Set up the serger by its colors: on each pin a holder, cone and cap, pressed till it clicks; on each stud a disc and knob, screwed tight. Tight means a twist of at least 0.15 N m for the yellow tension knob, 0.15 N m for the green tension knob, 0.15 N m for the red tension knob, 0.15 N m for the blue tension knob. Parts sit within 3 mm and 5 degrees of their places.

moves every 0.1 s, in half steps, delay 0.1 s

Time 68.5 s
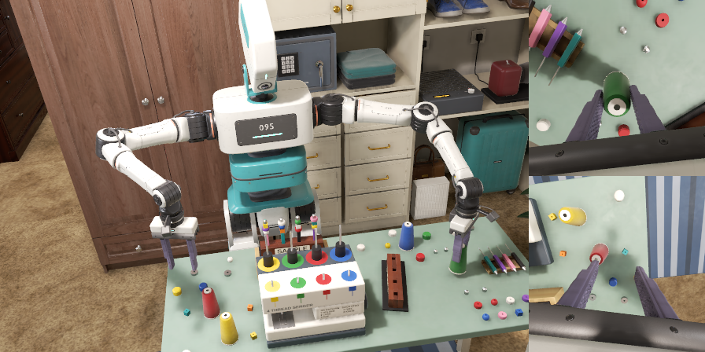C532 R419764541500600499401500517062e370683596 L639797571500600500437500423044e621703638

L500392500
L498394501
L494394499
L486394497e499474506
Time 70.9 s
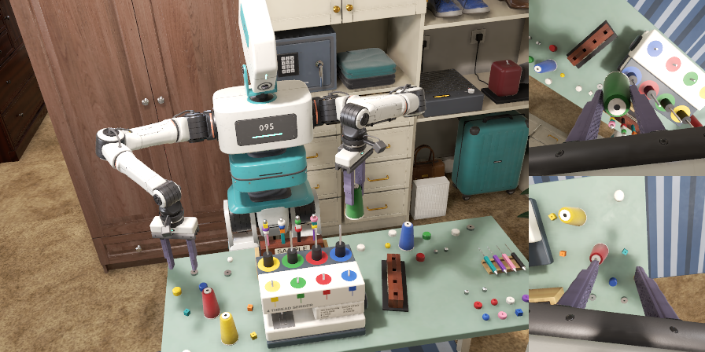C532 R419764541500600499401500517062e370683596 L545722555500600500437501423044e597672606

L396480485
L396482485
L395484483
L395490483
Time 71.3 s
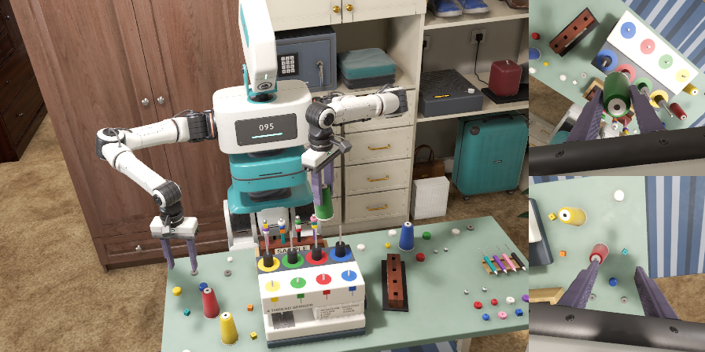C532 R419764541500600499401500517062e370683596 L522718552501600501437501423044e580667596

L398502484e415488471
L406516486
L437534490
L473546495
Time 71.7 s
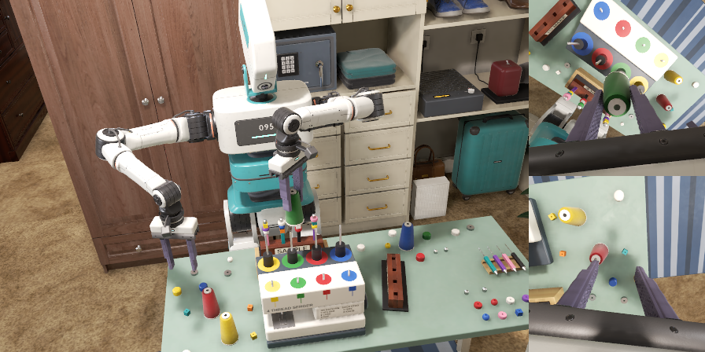C532 R419764541500600499401500517062e370683596 L503720549501600500437501423044e566666591

L496532498
L502512499
hold
hold
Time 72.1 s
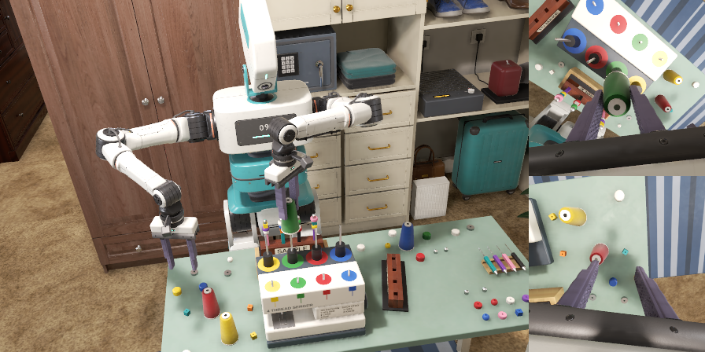C532 R419764541500600499401500517062e370683596 L502726548500600500437500423044e564669589

L501504502
L501510502
L500516500
L500522500
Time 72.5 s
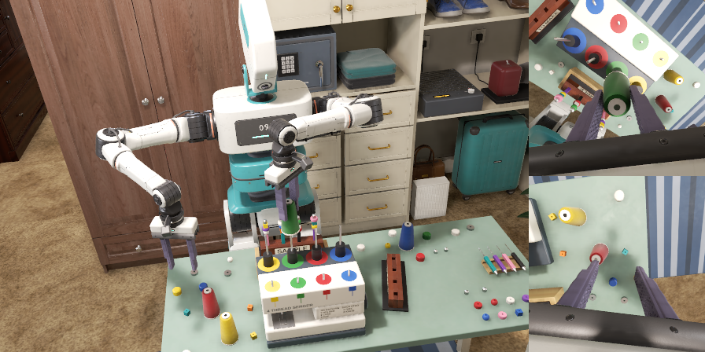C532 R419764541500600499401500517062e370683596 L502728549500600500437500423044e564670589

L500534500
L500548500
L500566500
L500582500
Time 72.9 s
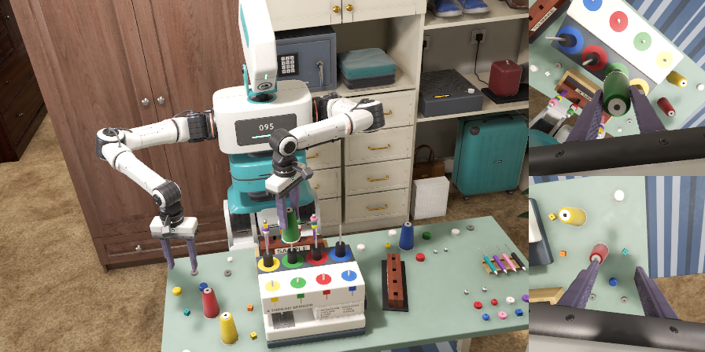C532 R419764541500600499401500517062e370683596 L502736549500600500437500423044e565673588

L500586500
L500578500
L500558500e501520494
L500538500
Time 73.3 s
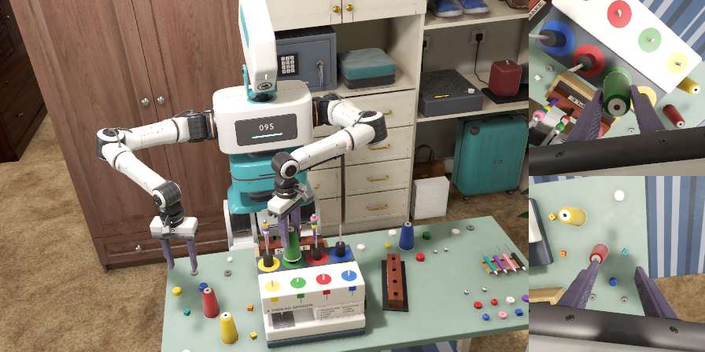C532 R419764541500600499401500517062e370683596 L502754549500600500437500423044e567681586

L500518500
hold
hold
L500500500500500500511
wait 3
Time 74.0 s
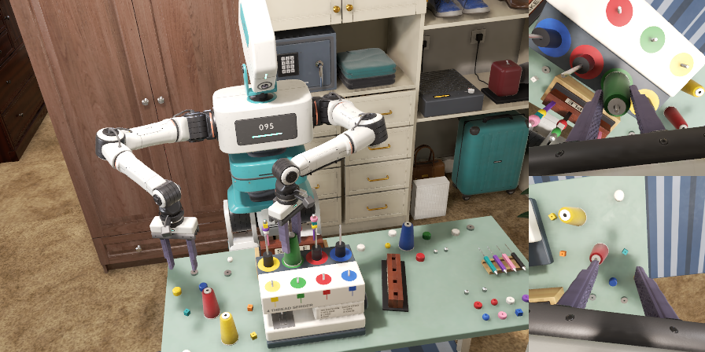C532 R419764541500600499401500517062e370683596 L502758549500600500437500423044e567683585

hold
hold
L500484500
L500460500
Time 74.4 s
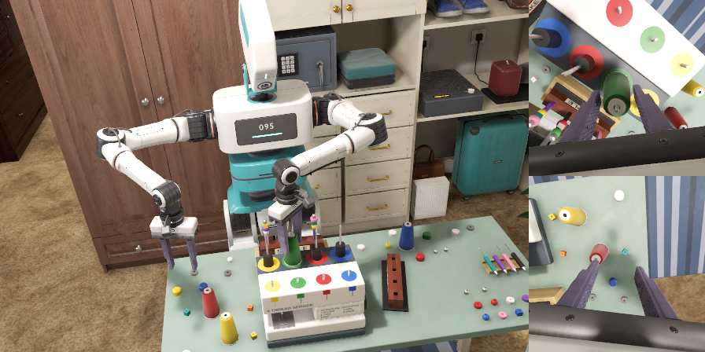C532 R419764541500600499401500517062e370683596 L502757549500600500437500423055e567683585

L500430500
L500406500
L504396502
L510396508
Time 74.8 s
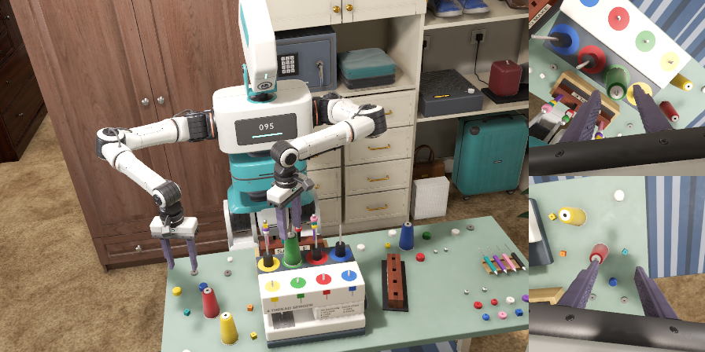C532 R419764541500600499401500517062e370683596 L502738549500600500437500423055e567674588

L533430519
L563488536
L584530547500500500507e590508533
L590544549
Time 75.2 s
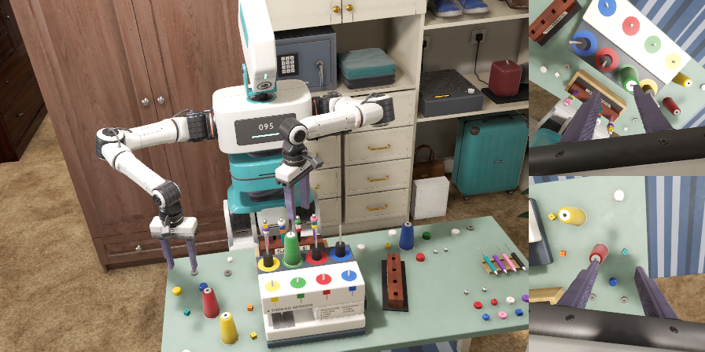C532 R419764541500600499401500517062e370683596 L512731554500600499437500423055e574671591

L587546552
L586546550
L588546549
L589546551
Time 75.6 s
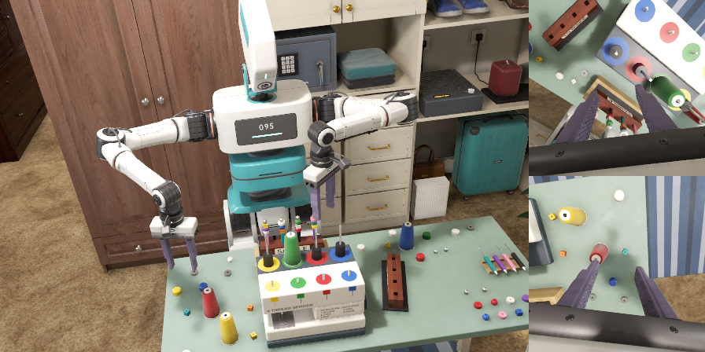C532 R419764541500600500401500517062e370683596 L531741565500600499437499423062e594676602

L587546552e569528568
L586544550
L586542550
L586544550
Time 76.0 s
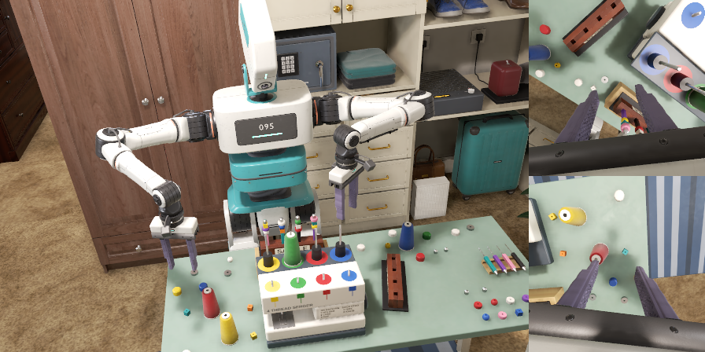C532 R419764541500600500401500517062e370683596 L550751577499600499437499423062e610683617

L588546549
L588544549
L586544550
L586544550
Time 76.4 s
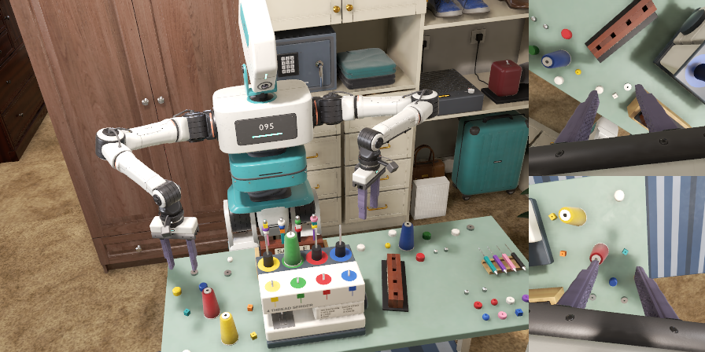C532 R419764541500600499401500517062e369683596 L569760588499600499437499423062e621692639

L588544549
L589544551
L587546552
L586546550e487526591
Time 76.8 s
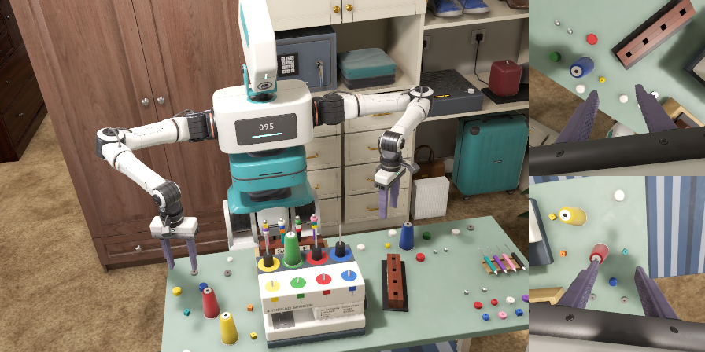C532 R419764541500600499401500517062e369683596 L588770599499600499437499423062e624699662

L583550545e485522581
L575560540e485512562
L554566532501502497500e489504535
L527566516e497502507
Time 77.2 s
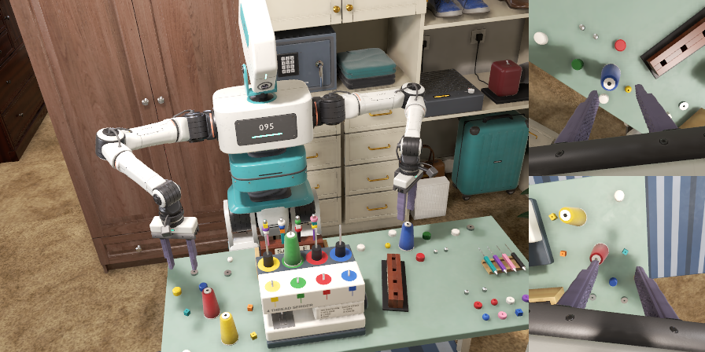C532 R419764541500600499401500517062e369683596 L605783609499600500437499423062e621703680

L507548503
L499520498
hold
L500500500
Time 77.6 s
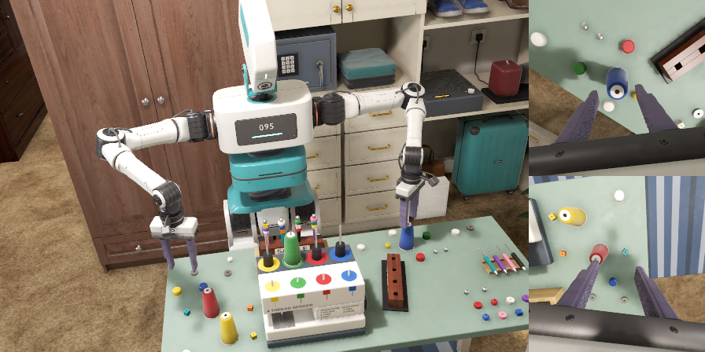C532 R419764541500600499401500517062e370683596 L606791610500600500436500423062e621703681

L500500500
L500508500
L500524500
L502540499
L502550499
